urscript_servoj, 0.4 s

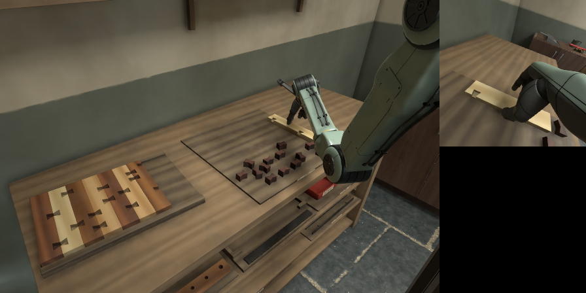R joints 41 14 95 -22 -73 62, 513 -449 75, 34 -6 -94, -13 -99 2, 34, tips 20 19 149, 20 93 150, 8 52 89, -13 49 80. Torso joints 675. Base. Camera 38 557 649, 56 -61 -56, -74 -67 0
servoj([0.7205, 0.2448, 1.6628, -0.3869, -1.2683, 1.0853])
rq_move(180)
set_thumb([0.020, 0.019, 0.149])
set_index([0.020, 0.093, 0.150])
set_middle([0.008, 0.052, 0.089])
set_ring([-0.013, 0.049, 0.080])
set_torso([0.675])
set_base([0.000, 0.000, 0.0000])

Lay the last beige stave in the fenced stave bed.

servoj([0.7216, 0.2481, 1.6313, -0.4052, -1.2516, 1.1168])
set_ring([-0.013, 0.048, 0.079])
set_base([0.000, 0.000, -0.0004])
